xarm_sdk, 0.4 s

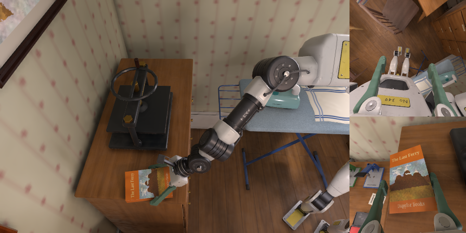R 813 -617 22, 58 -40 -71, -57 -82 0, 124. L 350 -60 379, 0 0 -100, 0 -100 0, 124. Camera 932 -284 877, -37 -49 -79, -76 65 -5
right.set_servo_cartesian([812.7, -617.1, 21.6, 179.7, -45.1, -34.3])
right.set_gripper_position(850)
left.set_servo_cartesian([349.8, -59.9, 379.1, -180.0, 0.0, 0.0])
left.set_gripper_position(850)

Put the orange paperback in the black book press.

right.set_servo_cartesian([813.3, -617.8, 21.8, 179.8, -45.3, -34.4])
right.set_gripper_position(576)
left.set_servo_cartesian([349.8, -60.1, 379.0, -180.0, 0.0, 0.0])
